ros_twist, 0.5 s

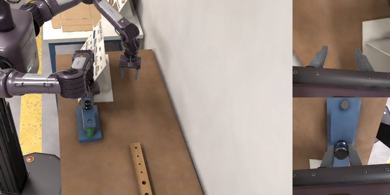R 362 41 156, 0 0 -100, -90 -44 0, 29. L 537 284 153, 0 -1 -100, -100 0 0, 62. Base. Camera 639 -1130 1401, 0 71 -70, 99 8 8

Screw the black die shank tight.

right_twist: {linear: {x: 0.000, y: 0.000, z: 0.001}, angular: {x: 0.01, y: 0.00, z: -1.52}}
right_gripper: {position: 0.000}
left_twist: {linear: {x: 0.000, y: 0.001, z: 0.000}, angular: {x: 0.00, y: 0.00, z: 0.00}}
left_gripper: {position: 0.062}
cmd_vel: {linear: {x: 0.000, y: 0.000}, angular: {z: 0.000}}
